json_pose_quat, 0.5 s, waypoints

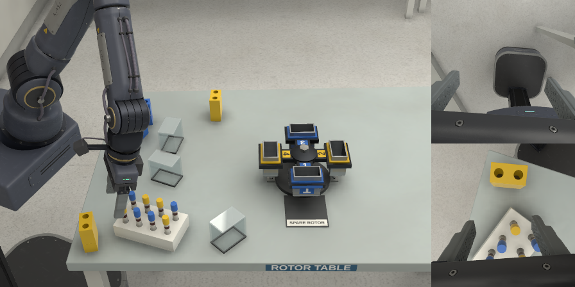R -44 -461 126, -20 19 -96, 68 73 0, 71. L 434 186 362, 0 0 -100, 0 -100 0, 110. Base. Camera -719 -1106 1015, 67 38 -64, 45 -89 -5
{"right": {"position": [-0.044, -0.461, 0.126], "rotation": [0.130, -0.363, -0.921, -0.054], "gripper": 0.071}, "left": {"position": [0.434, 0.186, 0.362], "rotation": [0.001, -1.000, 0.000, 0.001], "gripper": 0.110}, "base": [0.000, 0.000, 0.000]}

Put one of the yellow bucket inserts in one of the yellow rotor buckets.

{"right": {"position": [-0.089, -0.406, 0.114], "rotation": [0.144, -0.447, -0.880, -0.077]}, "left": {"rotation": [0.000, -1.000, 0.000, 0.001]}}
